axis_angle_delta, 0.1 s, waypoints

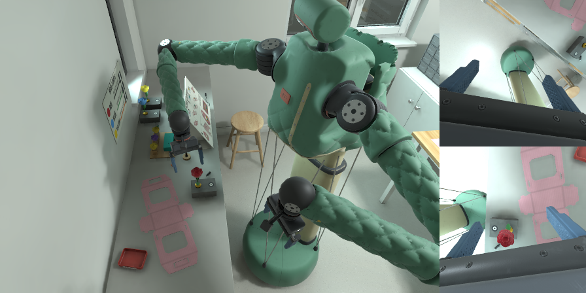R 564 -146 302, 5 34 -94, 99 -15 0, 110. L 501 357 458, -1 -18 -98, -9 -98 18, 110. Base. Camera 883 675 1244, -36 -62 -69, -86 51 -1

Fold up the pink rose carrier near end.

right position: 0.0 -0.1 0.1; rotation: 0.45 -0.84 0.32 0.6
left position: 0.5 -1.5 -0.8; rotation: 0.34 -0.16 -0.93 0.6
base: 0.0 0.0 0.0
